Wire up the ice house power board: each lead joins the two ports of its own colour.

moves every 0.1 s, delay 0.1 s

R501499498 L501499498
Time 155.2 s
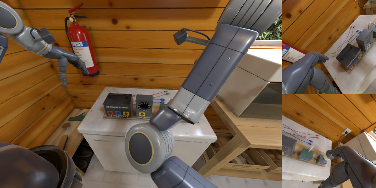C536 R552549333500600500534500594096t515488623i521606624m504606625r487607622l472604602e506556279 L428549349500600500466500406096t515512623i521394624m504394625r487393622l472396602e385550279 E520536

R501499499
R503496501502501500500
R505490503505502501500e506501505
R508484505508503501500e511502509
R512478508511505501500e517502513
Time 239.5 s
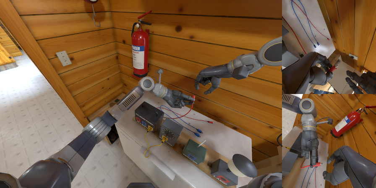C542 R571571337505600505446498584014t515527624i516567626m506543574r490541566l478539560e625549255 L561585335590485458469411466007t514457623i523433625m506436625r490457556l478458551e451603304 E500542

R514506494497517502500t500501500 L485492506500495500500
R513508495497517502500 L486493506500495500500
R513510496497518503500e500495489 L486493506500496500500
R513512495497518503500e500495488 L486492506500496500500
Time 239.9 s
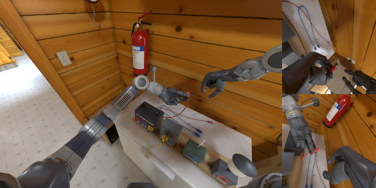C542 R577575335501600499470501596013t515527624i515567626m506543574r490541566l478539560e626548250 L555582339593485465472411464007t514457623i523433625m506436625r490457556l478458551e446603304 E500542

R514514494497517503500e499496490 L486492506501495500500
R514515494497517503500 L487493505500496500500
R513517494497518503500 L487493504500496499500e491498500
R513520495497518502500 L488493504500496499500
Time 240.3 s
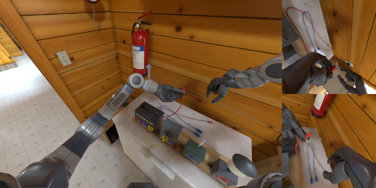C542 R584582333495600495497505600013t515528624i515567626m506543574r490541566l478539560e626547244 L550579342595485471475411462007t514457623i523433625m506436625r490457556l478458551e443603304 E500542

R514523495497517502500 L488494505500496500500
R514525496497517503500 L488494505500496500500
R514529495497517503500t500501500e500504497 L489494504500497500500
R514533494497518502500e500504498 L490495503500497500500
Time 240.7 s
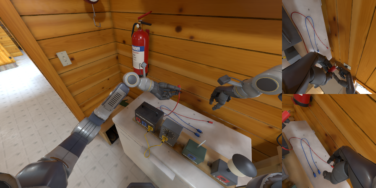C542 R590593332489599492523510597013t515528624i515567626m506543574r490541566l478539560e626548240 L545576345596485477477411460007t514457623i523433625m506436625r490457556l478458551e439603304 E500542

R514538495497518502500e502510499 L491495503
R513542495497517503500e502514502 L492496502500498500500
R513546495497516502500e502517504 L495497501
R512549495497515502500e502520505
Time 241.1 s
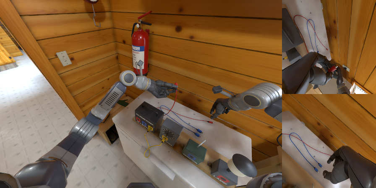C542 R596611330482598491547517586012t515528624i515567626m506543574r490541566l478539560e627552239 L542575346597485480478411460007t514457623i523433625m506436625r490457556l478458551e437603304 E500542

R510550496498512502500
R509550496499511501500
R507550496499509501500e500526504
R506549497499508501500
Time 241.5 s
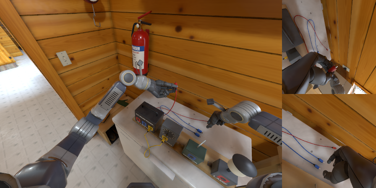C542 R601633328477597491562521576012t515528624i515567626m506543574r490541566l478539560e627563240 L542574347597486480479411460007t514457623i523433625m506436625r490457556l478458551e437603304 E500542

R505544497499506500500
R503538498499504500500
R502529498500503500500e497517505
R501522498
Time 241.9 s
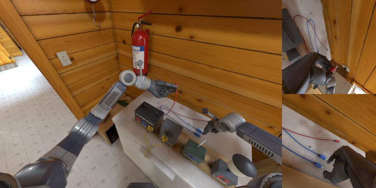C542 R603652328475597491568524570012t515529624i515567626m506543574r490541566l478539560e626574242 L542574346597486480479411460007t514457623i523433625m506436625r490457556l478458551e437603304 E500542

R500512498
hold
hold
hold
hold
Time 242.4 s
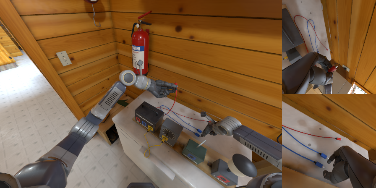C542 R603657327476597492568523569012t515529624i515567626m506543574r490541566l478539560e626578242 L542574346597485480478411460007t514457623i523433625m506436625r490457556l478458551e437602304 E500542

hold
R499498500
hold
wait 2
Re501493506
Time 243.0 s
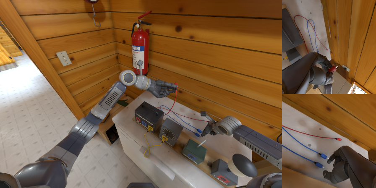C542 R603657328476597492568523569012t515529624i515567626m506543574r490541566l478539560e626578242 L542574346597485480478411460007t514457623i523433625m506436625r490457556l478458551e437602304 E500542

Re503480512
Re503471517
Re502469518
Re500469520
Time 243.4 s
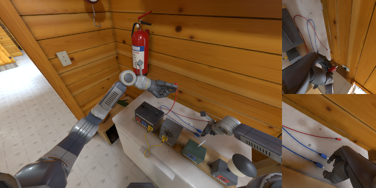C542 R603657328476597492568523569012t515529624i515567626m506543574r490541566l478539560e627570246 L542575346597485480478411460007t514457623i523433625m506436625r490457556l478458551e437603304 E500542

Re498476518
hold
L499500498
hold
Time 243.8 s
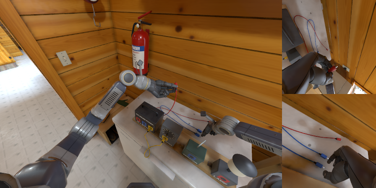C542 R603657327476597492568523569012t515529624i515567626m506543574r490541566l478539560e627560252 L542574346597485480478411460007t514457623i523433625m506436625r490457556l478458551e437603303 E500542

hold
hold
R495508504501501498500t500501500i500499500
R492517508502501497500t501506499i501494499m500500499r500500499l500500499e498519513
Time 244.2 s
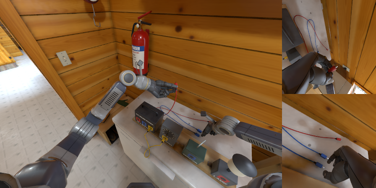C542 R603657328476597492568522569012t515529624i515567626m506543574r490541566l478539560e627560252 L542575346597485480478411460007t514457623i523433625m506436625r490457556l478458551e437603304 E500542

R493518506502501498500t500501500i500498500m500500501r499500500l501500500e498518510
R496515502t500506499i500495499m500500499r500500499l501500499e498513507
R498512499t499498500i499502500m500500501r500500501l500500501
R499509498t500498500
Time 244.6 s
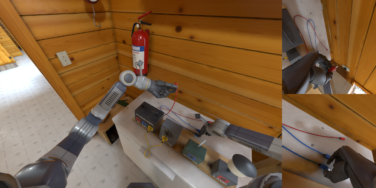C542 R601665330478597494570520569005t515533624i515563625m506543574r490540565l479539559e626567255 L542575346597485480478411460007t514457623i523433625m506436625r490457556l478458551e437603303 E500542

R499507499
R499505499
R500503500
R499502499
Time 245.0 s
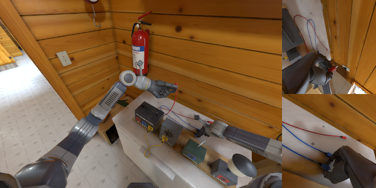C542 R601668331478597495570519569009t515530624i515564625m506543575r490540566l478539560e626570256 L542575346597485480478411460007t514457623i523433625m506436625r490457556l478458551e437603304 E500542

Ri500502501
hold
hold
Rt500503500i500501501
Rt500504500i500499501
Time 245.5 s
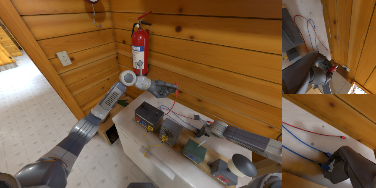C542 R602668331479598495570519569008t515530624i516563625m506543575r490540566l478539560e626570256 L542575347597485480478411460007t514457623i523433625m506436625r490457556l478458551e437603304 E500542

hold
Rt500504500i500498500
Ri500496500
Rt500499500
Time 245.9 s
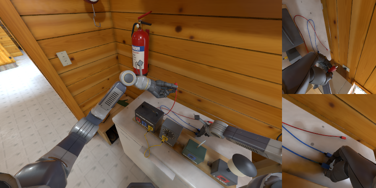C542 R602668331479598495570519569003t515534624i516561625m506543575r490540566l478539560e626570256 L542575346597485480478411460007t514457623i523433625m506436625r490457556l478458551e437603304 E500542

Rt500503499i500497499m500500499r500500499l501500499
Rt501511496i502491496m500500497r500500497l501500498
Rt502518494i503486494l501500497
Rt502518494i503484494m500500497r500500497
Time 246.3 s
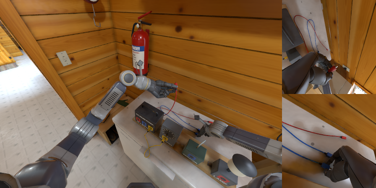C542 R602668331479598495570519569001t515535624i516559625m506544573r490540565l479539559e626570256 L542575346597485480478411460007t514457623i523433625m506436625r490457556l478458551e437603304 E500542

Rm500500497r500500497l500500497
Rm500500497r500500497
Rm500500497r500500497l500500498
Rm500500497r500500497l501501498
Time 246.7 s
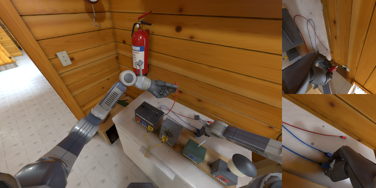C542 R602668331478598495570519569000t516536624i517559625m506544569r490540561l479539555e626570256 L542575346597485480478411460007t514457623i523433625m506436625r490457556l478458551e437603304 E500542

hold
R498500499m500500497r500501497l500501498
R498495499
R498489499m500500497l500501498
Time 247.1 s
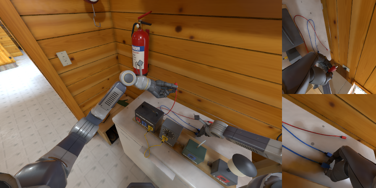C542 R601668330478597495570519569000t516536624i517559625m506544566r491541558l479540553e626570256 L542575346597485480478411460007t514457623i523433625m506436625r490457556l478458551e437603304 E500542

R499485500m500501498r499501499
R500482501e501486501
R501477505500499500500e501480503
R503471509m500500499r500502499l500501499e499478505 Le501500500
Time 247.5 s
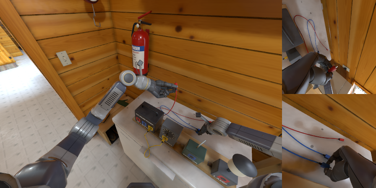C542 R601661331478597495570519569000t516537624i517559625m506545563r490542556l479541551e626566255 L542574346597486480478411460007t514457623i523433625m506436625r490457556l478458551e437602304 E500542

R505463515500498500500e498475506
R506457520500497500500e497471507
R507456525500497500500e495473511
R509458530500497500500e494480514
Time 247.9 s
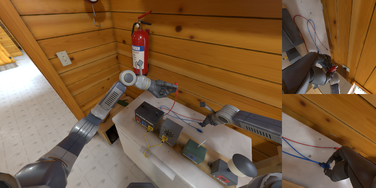C542 R604644339478597494567519571000t516537624i517559625m506545563r490543556l478542550e625555257 L542575346597485480478411460007t514457623i523433625m506436625r490457556l478458551e437603303 E500542

R510464536500496500500e493489519
R510471541501495500500e493499523
R510488545501494500500e491510531
R509507545500493500500
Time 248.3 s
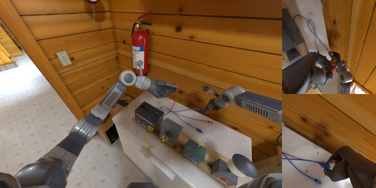C542 R609630356479597493562519576000t516537624i517559625m506545563r490543556l478542550e623549265 L542575346597485480478411460007t514457623i523433625m506436625r490457556l478458551e437603303 E500542

R505525537500494500500
R501540526501496499500
R499549516501497499500e488534521
R497551508501497499500e488533518
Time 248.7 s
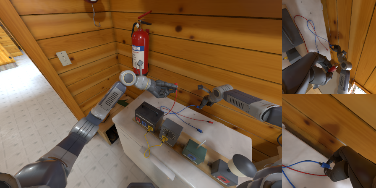C542 R611643371479597491556520581000t516537624i517559625m506545563r490543556l478542550e618561278 L542575346597486480479411460007t514457623i523433625m506436625r490457556l478458551e437603303 E500542

R496547503e489529512
R495542499e490527509
R496532498e491521508
R496523498500499500500
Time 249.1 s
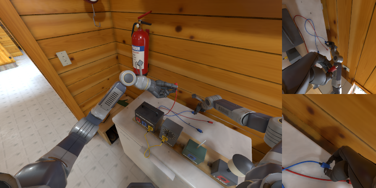C542 R610663373480597491554519582000t516537624i517559625m506545563r490543556l478542550e613573284 L542575346597486480479411460007t514457623i523433625m506436625r490457556l478458551e437603303 E500542

R497511498
R498503498
hold
Rt503515494
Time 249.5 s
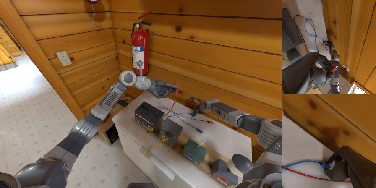C542 R609668373480597490553519582000t515537624i517559625m506545563r490543556l478542550e612578285 L542575346597485480478411460007t514457623i523433625m506436625r490457556l478458551e437603303 E500542

R500499498
R504495497501500499500
R509490495502499499500
R517488492504497499500
